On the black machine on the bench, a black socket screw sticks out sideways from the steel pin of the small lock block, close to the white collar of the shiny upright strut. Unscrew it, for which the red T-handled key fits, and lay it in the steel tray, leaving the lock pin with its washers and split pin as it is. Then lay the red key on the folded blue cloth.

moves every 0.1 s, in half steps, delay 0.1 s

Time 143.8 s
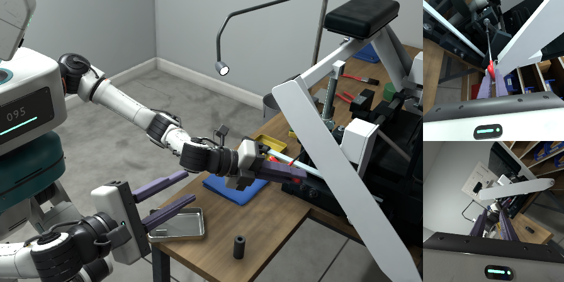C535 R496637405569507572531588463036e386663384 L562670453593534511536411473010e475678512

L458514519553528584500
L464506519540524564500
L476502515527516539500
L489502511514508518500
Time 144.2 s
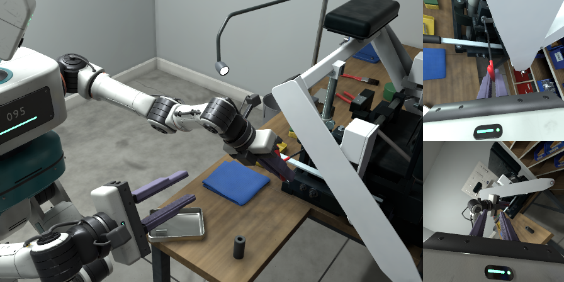C535 R496637405569507572531588463036e386663384 L554672457565574516566455440010e478660504

L501500508
L502502504
L500504504
L499506504
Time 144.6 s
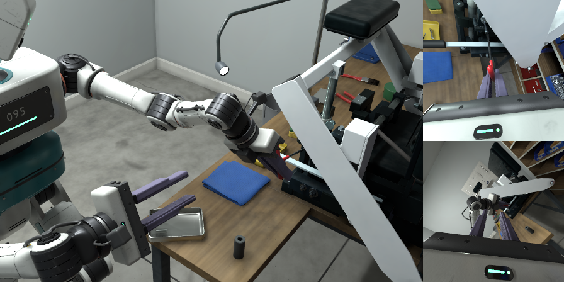C535 R496637405569507572531588463036e386663384 L554672458562577518567461437010e477657502

L499504504
L500498502
L502494502
L502492502
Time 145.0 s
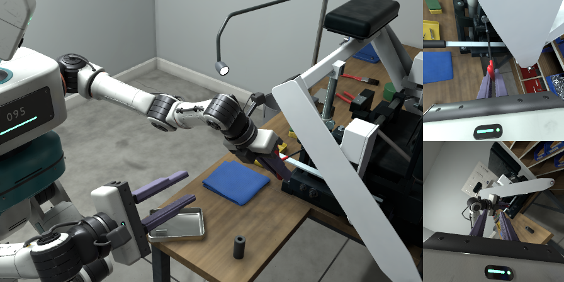C535 R496637405569507572531588463036e386663384 L553673458562577518566461436010e478658503

L500494504
L500500504502498500500
L502504504504494498500
L508506499505490495500
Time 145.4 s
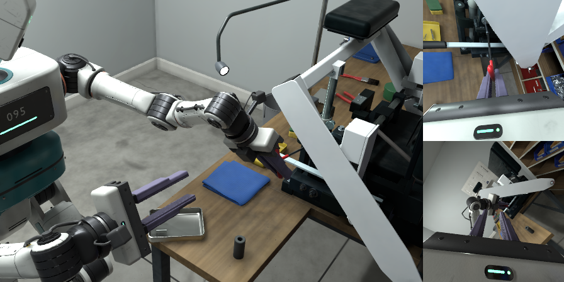C535 R496637405569507572531588463036e386663384 L553672459562576518567461437010e478657503

L512508499507486493500
L516510496509484493500
L518510498509484493500
L516510498507486493500
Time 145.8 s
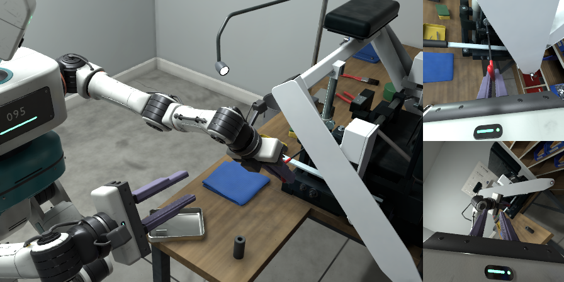C535 R496637405569507572531588463036e386663384 L556674458563572530571462441010e475654497

L514508498505490493500
hold
hold
L502500502500500500500
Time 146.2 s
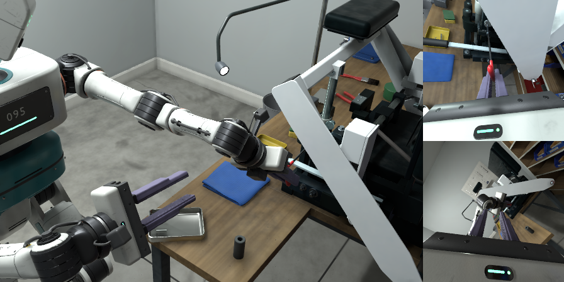C535 R496637405569507572531588463036e386663384 L558676458563569536574461444010e471649491

hold
hold
L508496497488502487500
L513492492478502472500
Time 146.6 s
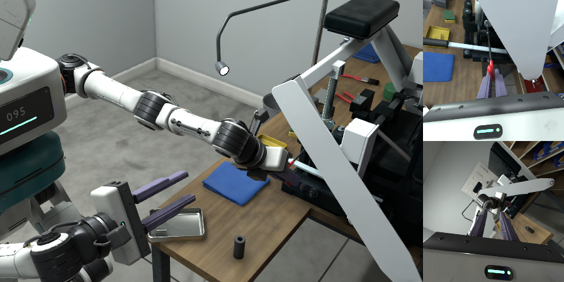C535 R496637405569507572531588463036e386663384 L559676458564568535573460445010e471649491

L513492492476502467500
L513490492474502465500
L515486490466502456500
L519476488454502439500
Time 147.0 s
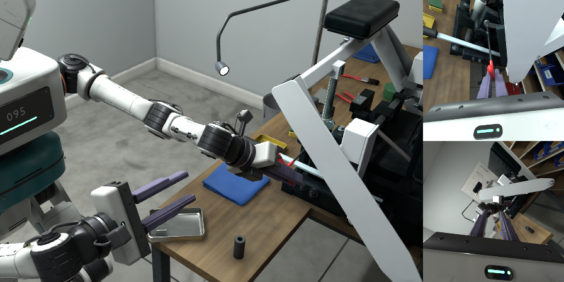C535 R496637405569507572531588463036e386663384 L561674456580556523559434454010e476663501

L519468488443500426500
L515462492438500421500
L509460495438500421500
L504458500438500421500
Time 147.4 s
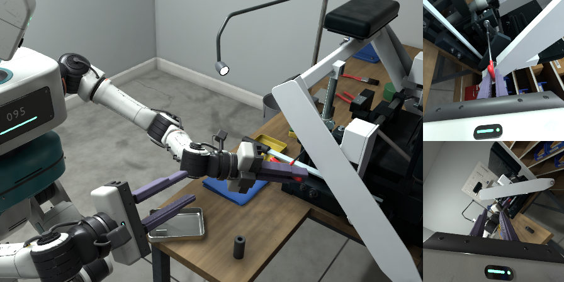C535 R496637405569507572531588463036e386662384 L564667454599513509514402488010e476680515

L497460504438500419500e484530504
L491462511438500421500e485512474
L489468511447500432500e484498450
L491478509462500452500
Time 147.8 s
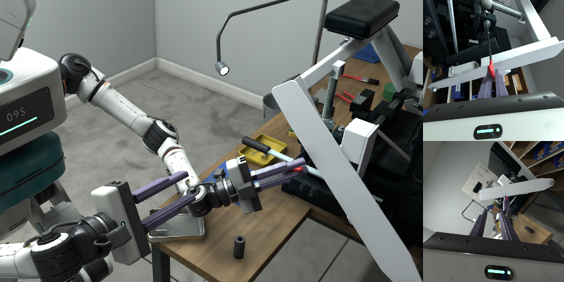C535 R496637405569507572531588463036e386663384 L563659454591461514458414530010e472687515

L493486509474500469500
L493490509479500476500
L493490509481500476500
L495490509479500476500
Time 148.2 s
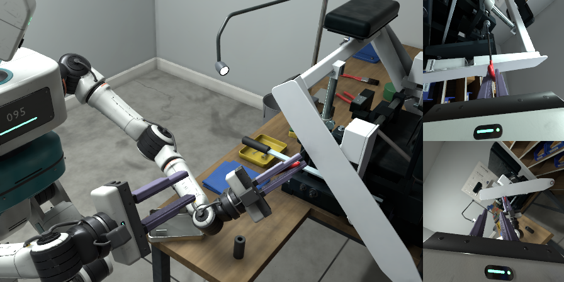C535 R496637405569507572531588463036e386663384 L561656456579444523440433544010e469685505

L495492509479500476500
L497494504
L498498500498500500500
L495500495
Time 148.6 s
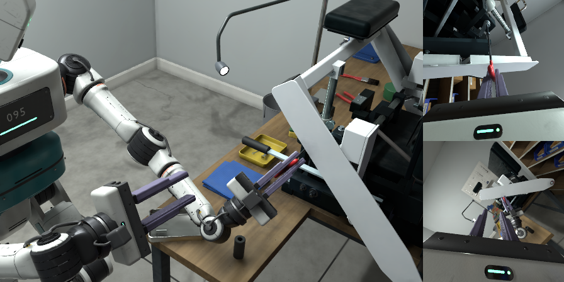C535 R496637405569507572531588463036e386663384 L560655456572437529433446550010e465678493

L493500491500500502500
L494502487507500511500
L498506484517500522500
L505510491522500528500
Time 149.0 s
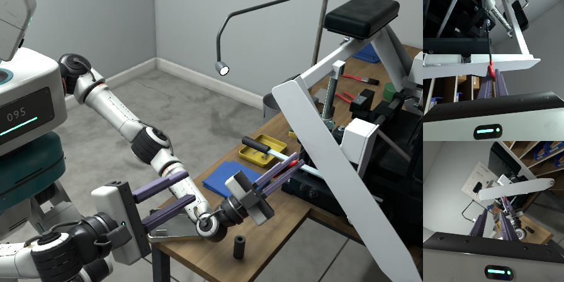C535 R496637405569507572531588463036e386663384 L559656455576441526437439548010e467681497

L509512493524500527500
L509512493522500528500
L509514493526500535500
L513522494541500553500
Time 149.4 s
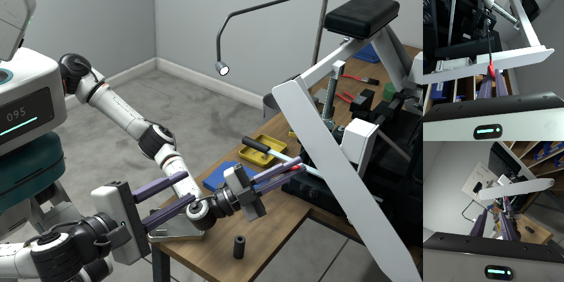C535 R496637405569507572531588463036e386663384 L561658453586453518450422538010e470686509

L513530492553500568500e517496536
L507536493560500577500e518476512
L502540498565500583500e518458482
L492542503565504589500e518440466
